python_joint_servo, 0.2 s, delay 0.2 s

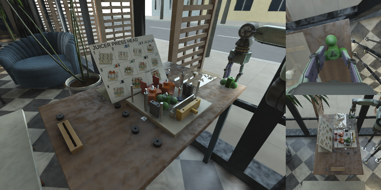R joints 111 97 -83 109 -81 94 -79, 488 -386 66, 0 0 -100, -98 21 0, 51. Torso joints 612. Base. Camera 273 478 422, 64 -55 -54, -66 -75 -1
arm.servo_j([1.939, 1.692, -1.445, 1.909, -1.414, 1.648, -1.372])
arm.gripper.move(0.051)
torso.move(0.612)
base.move(0.000, 0.000, 0.000)

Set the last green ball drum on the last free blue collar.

arm.gripper.move(0.025)
